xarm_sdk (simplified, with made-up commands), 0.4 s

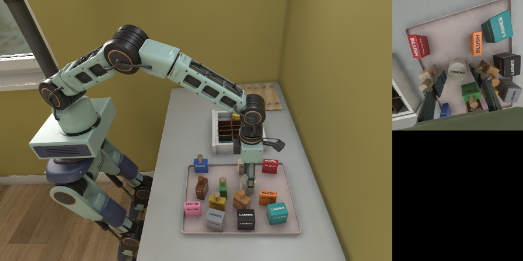R 631 -165 888, -1 0 -100, 0 -100 0, 66. Base. Camera 548 -723 1589, -10 75 -65, 99 4 -10
arm.set_servo_cartesian([631.1, -165.2, 887.5, 179.9, 0.3, 0.0])
arm.set_gripper_position(406)
base.move(0.0, 0.0, 0.0)

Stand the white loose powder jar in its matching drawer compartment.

arm.set_servo_cartesian([630.9, -165.4, 882.9, 179.9, 0.3, -0.1])
